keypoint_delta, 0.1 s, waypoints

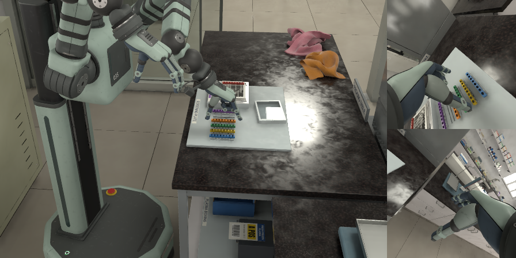R -80 450 899, 0 100 0, 95 0 -31, 81, tips 13 -10 103, 18 89 104, 3 90 105, -11 90 102. L 85 724 1206, 2 100 1, -100 2 9, 59, tips 13 10 103, 13 -87 104, 5 -36 62, -8 -34 55. Base. Camera 797, 0 54 84, 100 1 0

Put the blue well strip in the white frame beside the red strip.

R500500500 L500518475489498501498501503t499499500i500498499m500500499r500500500 B500500500
